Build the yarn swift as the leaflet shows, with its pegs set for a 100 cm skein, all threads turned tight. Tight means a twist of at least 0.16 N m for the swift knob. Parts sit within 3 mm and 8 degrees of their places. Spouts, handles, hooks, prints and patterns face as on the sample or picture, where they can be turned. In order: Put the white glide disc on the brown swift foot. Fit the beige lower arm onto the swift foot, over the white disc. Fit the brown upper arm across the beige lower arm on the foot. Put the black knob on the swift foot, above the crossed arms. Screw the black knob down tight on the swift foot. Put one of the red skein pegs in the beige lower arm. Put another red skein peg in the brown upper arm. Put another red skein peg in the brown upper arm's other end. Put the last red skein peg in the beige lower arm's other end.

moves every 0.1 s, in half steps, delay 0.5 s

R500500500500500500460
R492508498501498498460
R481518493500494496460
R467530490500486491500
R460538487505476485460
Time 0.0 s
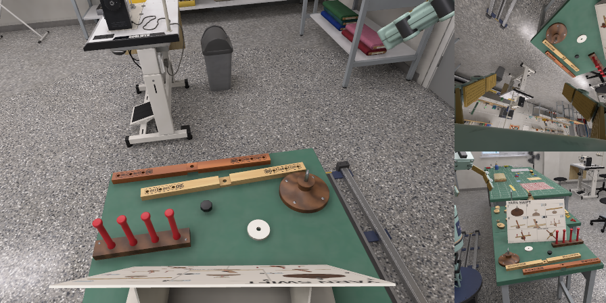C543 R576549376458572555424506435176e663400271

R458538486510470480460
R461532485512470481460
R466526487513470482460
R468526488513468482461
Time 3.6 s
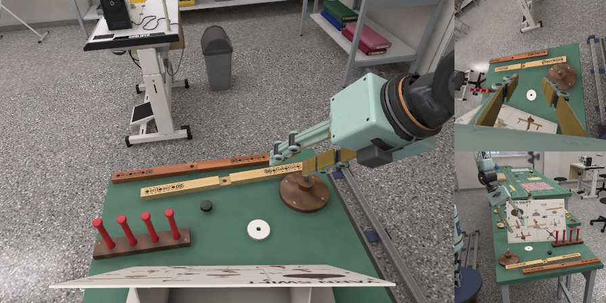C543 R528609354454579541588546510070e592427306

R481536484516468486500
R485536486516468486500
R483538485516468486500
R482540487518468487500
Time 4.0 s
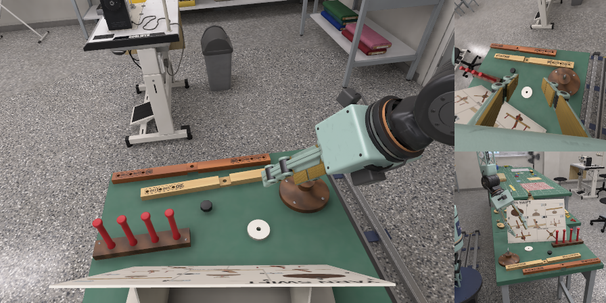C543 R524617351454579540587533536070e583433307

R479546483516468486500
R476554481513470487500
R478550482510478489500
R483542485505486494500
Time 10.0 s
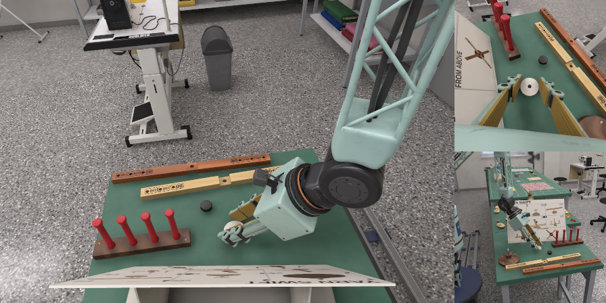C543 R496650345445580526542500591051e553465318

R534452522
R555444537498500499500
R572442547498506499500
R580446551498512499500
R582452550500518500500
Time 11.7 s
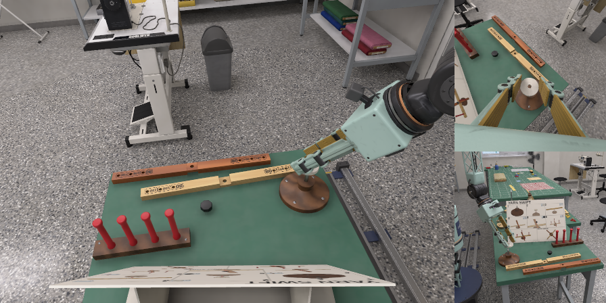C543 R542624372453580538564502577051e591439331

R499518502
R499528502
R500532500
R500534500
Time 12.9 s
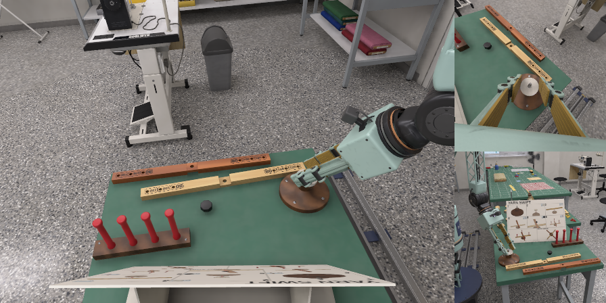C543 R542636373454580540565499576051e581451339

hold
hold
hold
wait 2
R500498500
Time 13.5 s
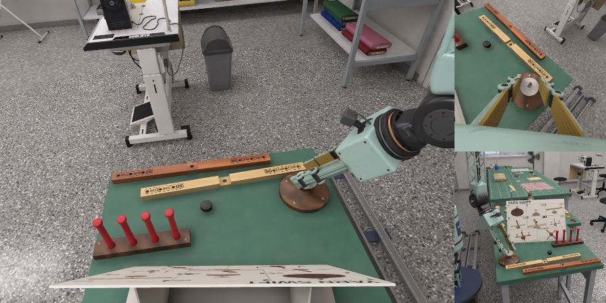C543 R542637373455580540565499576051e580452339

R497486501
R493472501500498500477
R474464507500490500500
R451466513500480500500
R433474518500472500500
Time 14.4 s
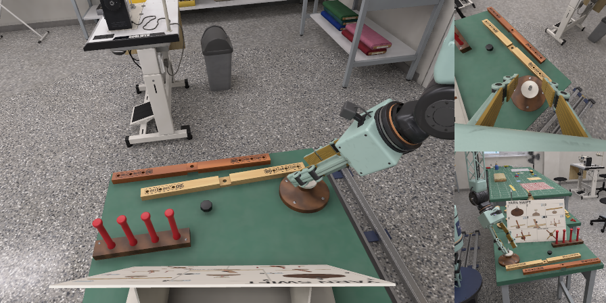C543 R540633373453580539563499578067e584448337

R422512517498462504500
R423516515498462504500
R425518512498462504500
R425522512498464504500
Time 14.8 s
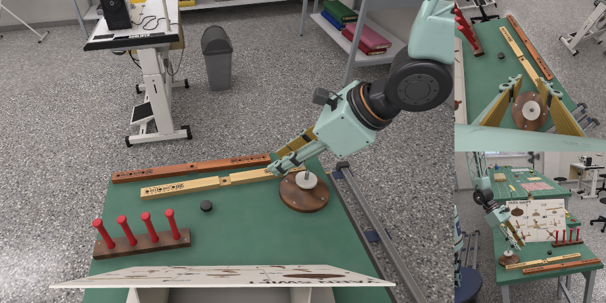C543 R525629377446580528544499590047e587446338

R425526512498464504500
R428528511498466504500
R434530507499470502500
R450526506501482503500
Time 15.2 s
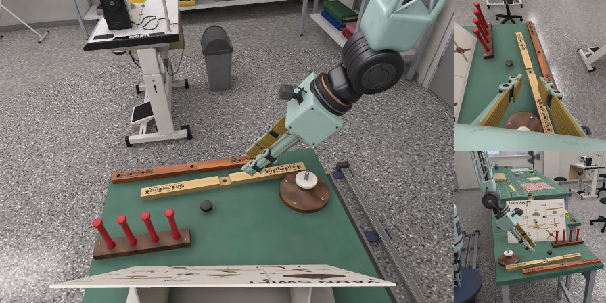C543 R508631380441580512518499598047e585451344

R465518503500492504500
R482508500
hold
hold
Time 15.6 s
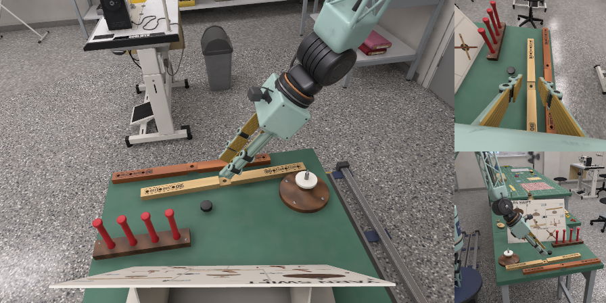C543 R492636382440580495492500600047e579462351

hold
R496512498
R493522496
R487536496
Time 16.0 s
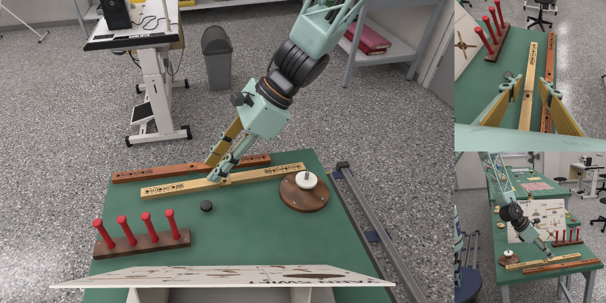C543 R484640383440580489483500599047e575469353

R484542496
R485536499
R489526499
hold
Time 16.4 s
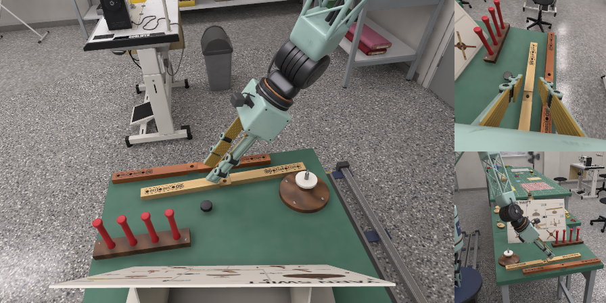C543 R484640383440579490483500599047e575469354

hold
hold
hold
R500502500
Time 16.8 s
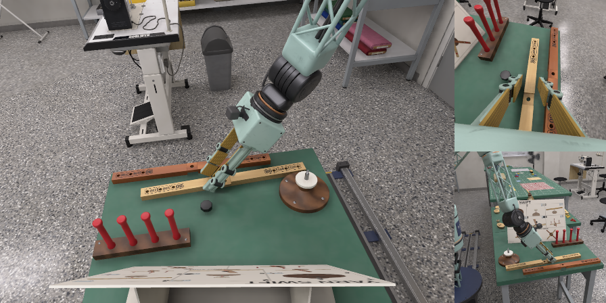C543 R481648382440579489483500599047e570476355

R500500500500500500473
hold
hold
hold
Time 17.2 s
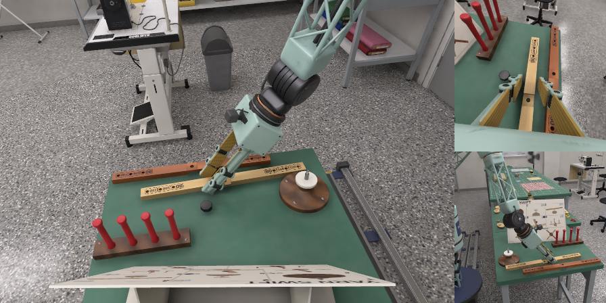C543 R480650382440579490483500599047e569477356

hold
hold
hold
hold
R504488500
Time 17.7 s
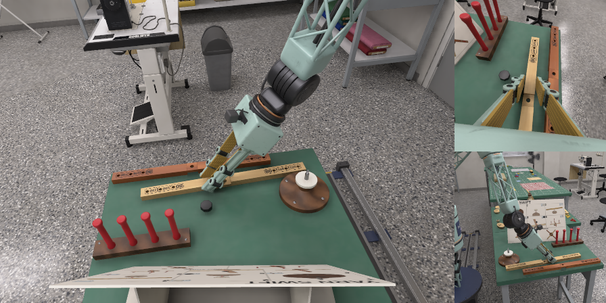C543 R480650382440579490483500599030e569477356

R512476499500498500500
R535460497500488500500
R560452497501478498500
R578450492498470499500
R585454487496464498500
R587460483496462498500
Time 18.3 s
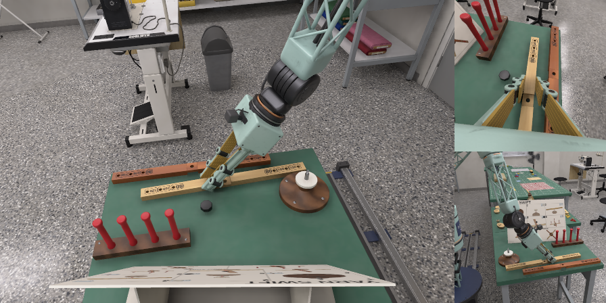C543 R480649382440579490483500599029e570476355

R589462480497462496500
R589468475497462496500
R587470470497462496500
R589472466497462496500
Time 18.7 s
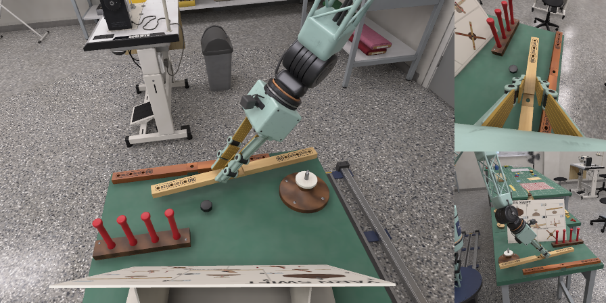C543 R489641381441579485473498596029e579468357

R586474463497462496500
R583480459499466497500
R574486459499470497500
R555492467497480496500
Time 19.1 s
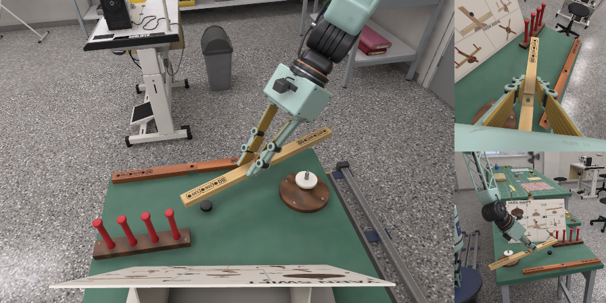C543 R508632378447579470449499586029e590461360

R535498479
R516502490
R504500496
R501500498500498500500
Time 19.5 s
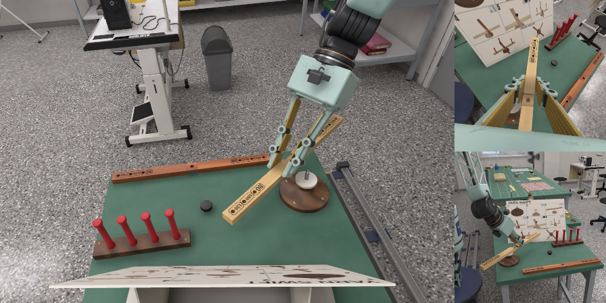C543 R528626370458579456427498568029e598456361

hold
hold
R499508502
R497520501
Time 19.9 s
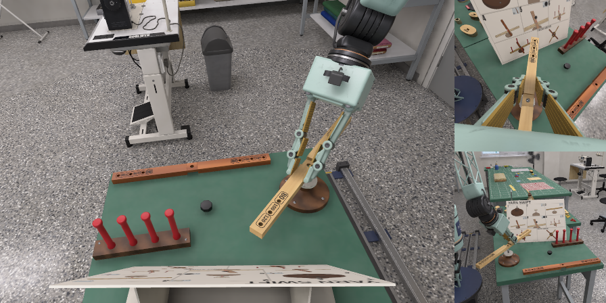C543 R537625365462579452421500562029e601454361

R497532501
R500534500
R502532501
R502526501
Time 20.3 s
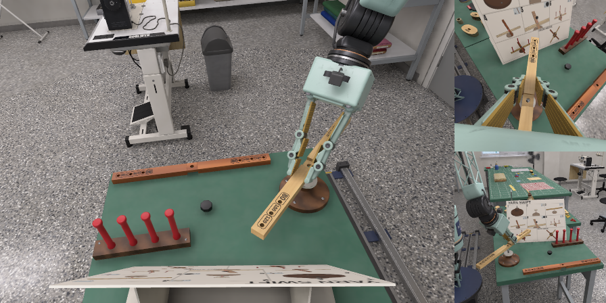C543 R537626365463579452421500561029e600454361

R500514500
hold
R500500500
hold
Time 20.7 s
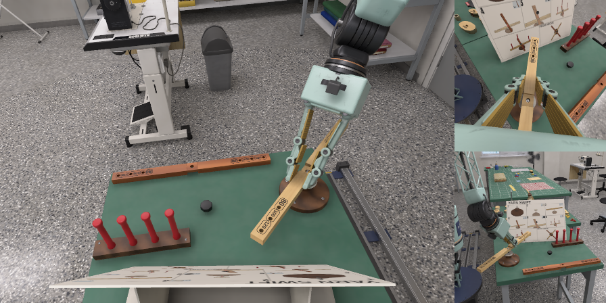C543 R536631365463579451421500561029e598459364

R500500500500500500518
hold
hold
hold
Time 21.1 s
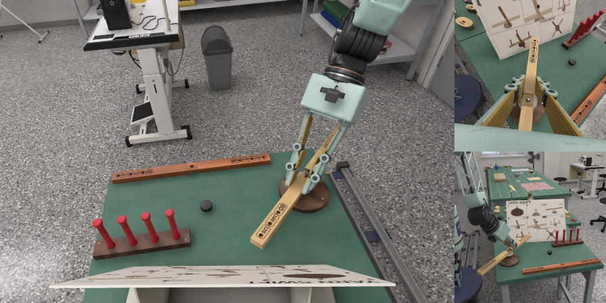C543 R536635365463579452421500561029e597461365

hold
hold
R500498500
R499484502
R494466504
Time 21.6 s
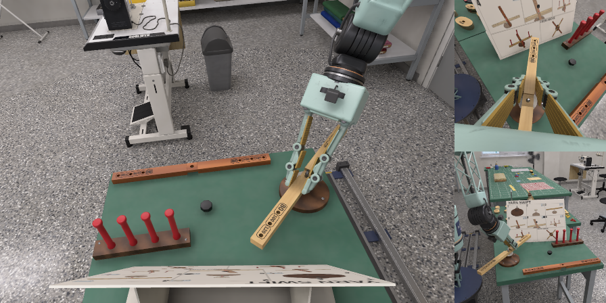C543 R536635365463579452421500561031e597461365

R474454512
R450456524500502500500
R423478537498510499500
R406502545499522502500
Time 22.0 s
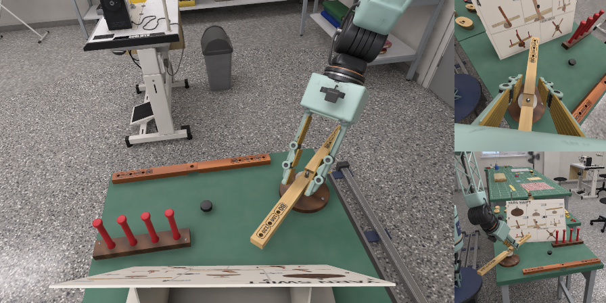C543 R536635365463579452421500561047e597461365

R398522547499532502500
R398526547501538503500
R396528546502540505500
R394530545502542505500
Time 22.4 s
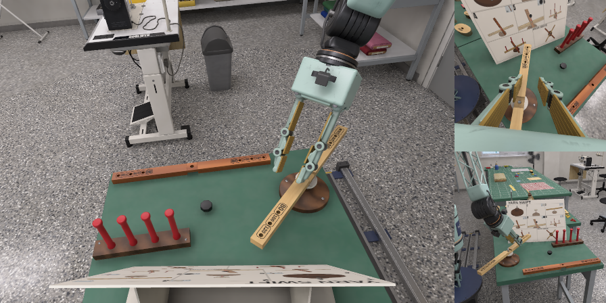C543 R529626368462580453422500562047e597457361

R397530545503542504500
R397528545504542504500
R395524544504542504500
R396522542503542504500
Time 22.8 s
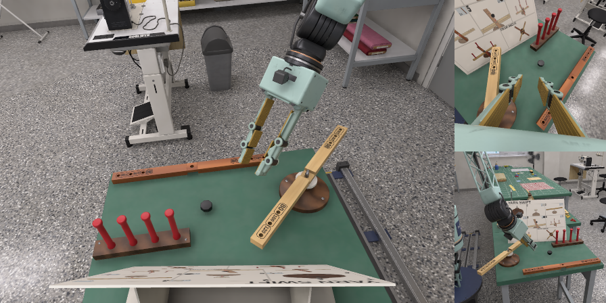C543 R507630378454579461437502578047e589463361

R397518540503538504500
R404514535505534503500
R426508528505524503500
R453504517
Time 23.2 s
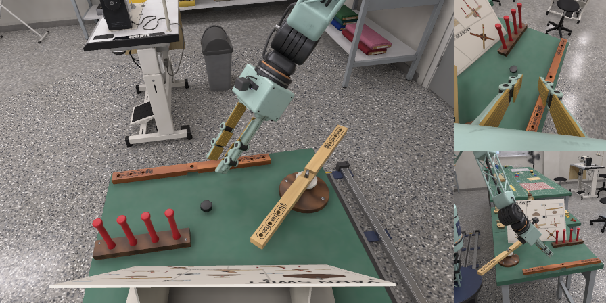C543 R485636387444579475461502592047e580471360

R479502512
R492502503
hold
hold
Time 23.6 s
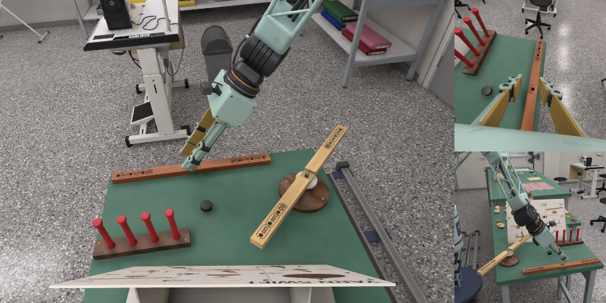C543 R464639394440580489484502599047e569478356

R496510500501502503500
R491520500
R485536499
R483542498
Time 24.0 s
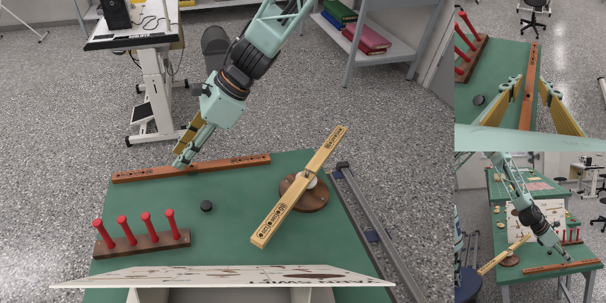C543 R460640396440579491487501599047e566480355

R485538499
R491524500
R497510501
hold
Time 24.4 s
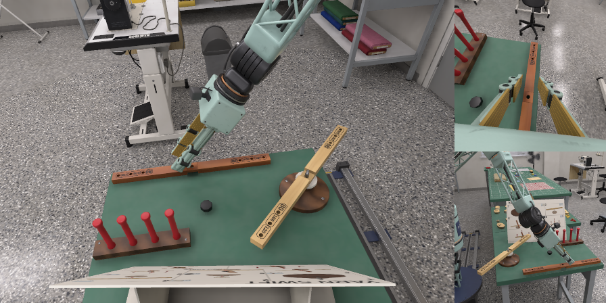C543 R459643396438578492488500599047e565482355

R500500500
hold
hold
R500498500500502500473
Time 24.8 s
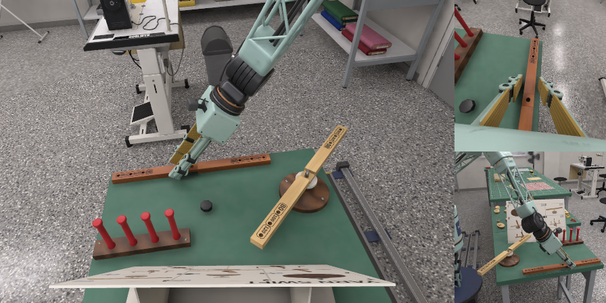C543 R456649396438578492488500599047e562488356

hold
hold
hold
hold
hold
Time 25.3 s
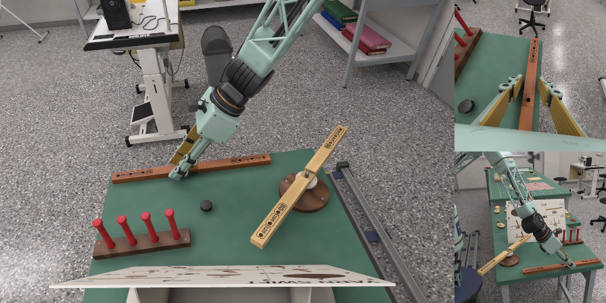C543 R456650396438578492488500599047e561489356

hold
hold
R503486499
R505470498
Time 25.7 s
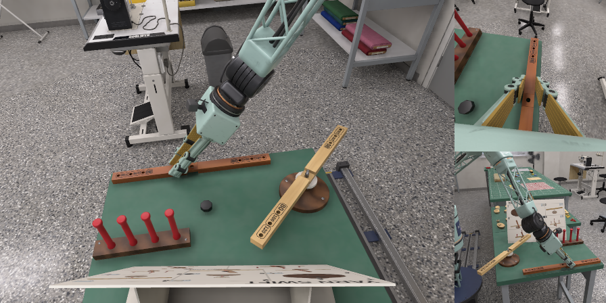C543 R456650396438578493489500599029e561488356

R521444497500506500500
R538428495500514500500
R561420490499522497500
R576430487499526497500
R584446484499526497500
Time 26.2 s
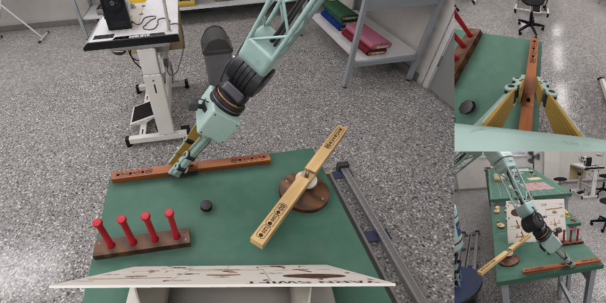C543 R456648396438578493489500599029e562488356

R591456483499526497500
R591468479497526496500
R592474477497526496500
R589482478498524495500
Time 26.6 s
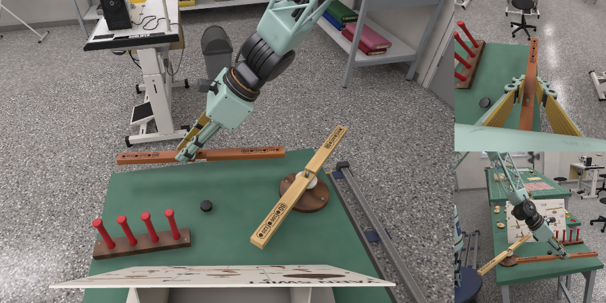C543 R466633395437578501502499600029e569473351

R589486478498524495500
R593492475497526496500
R597496472497528496500
R598502473497528496500
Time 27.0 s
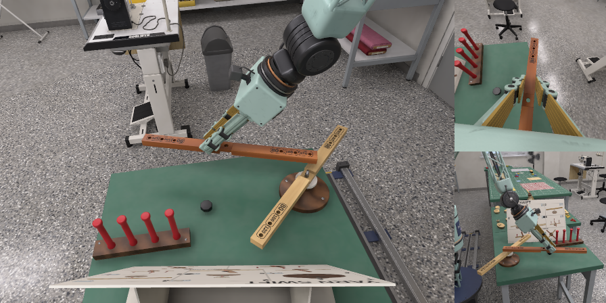C543 R483624392437577513520499598029e579456343

R599510472498528495500
R594514473500526496500
R588518472500522496500
R569520479499514497500
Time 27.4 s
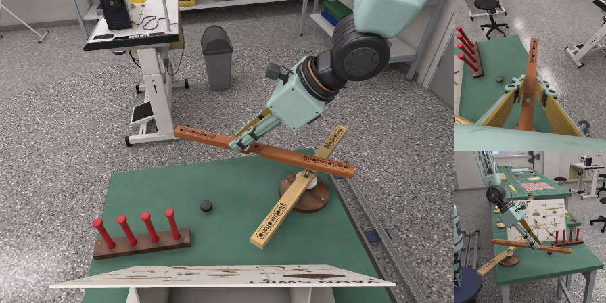C543 R503621388441577524538500593029e586446338

R546516485497506496500
R521512493
R506504496
hold
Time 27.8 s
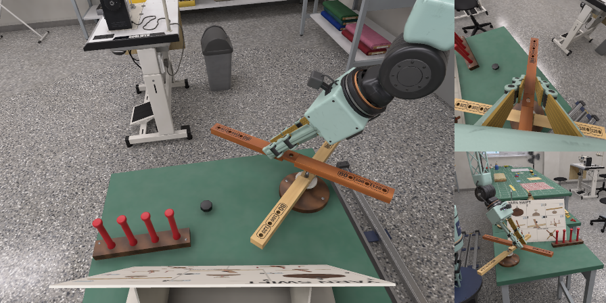C543 R524622382447578535556500583029e589442334

hold
R500502500500502500500
R500510500502502501500
R498520499502502501500
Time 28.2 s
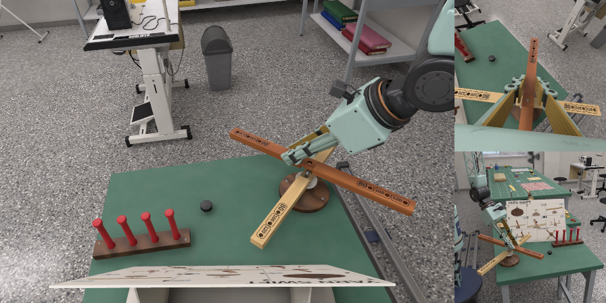C543 R535625379450578538561500579029e590442335

R497526501
R500528500
R502528501
R500526500
